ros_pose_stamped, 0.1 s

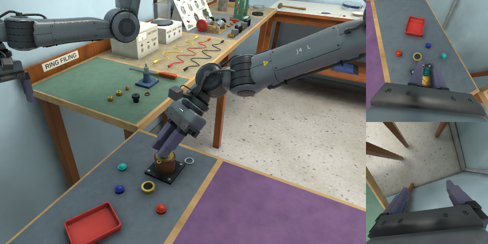R 479 -460 98, 13 10 -99, 99 -12 12, 94. L 426 30 82, 62 -35 -70, -49 -87 0, 23. Base. Camera 855 318 515, -73 -39 -57, -47 88 1
right_pose: {position: {x: 0.4786, y: -0.4601, z: 0.0981}, orientation: {x: 0.744, y: 0.663, z: 0.083, w: 0.004}}
right_gripper: {position: 0.0940}
left_pose: {position: {x: 0.4261, y: 0.0304, z: 0.0820}, orientation: {x: 0.892, y: -0.234, z: 0.374, w: 0.097}}
left_gripper: {position: 0.0227}
base: {forward: 0.0000, left: 0.0000, turn_left: 0.000}

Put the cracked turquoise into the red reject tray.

right_pose: {position: {x: 0.4789, y: -0.4603, z: 0.0982}, orientation: {x: 0.744, y: 0.663, z: 0.083, w: 0.004}}
left_pose: {position: {x: 0.4646, y: 0.0233, z: 0.0880}, orientation: {x: 0.894, y: -0.228, z: 0.374, w: 0.095}}
left_gripper: {position: 0.0128}
base: {forward: 0.0000, left: 0.0001, turn_left: 0.000}
